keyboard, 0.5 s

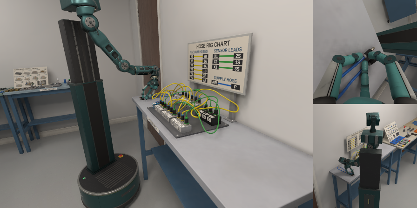R -109 331 1261, -57 79 -24, -69 -30 65, 16, tips 0 -15 151, 15 9 153, -14 8 152. Base. Camera 1230, -2 30 95, 100 6 0

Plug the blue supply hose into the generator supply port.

> a1 f7 x6 thumb 0 5 0 index -2 -2 -1 middle 4 -2 0
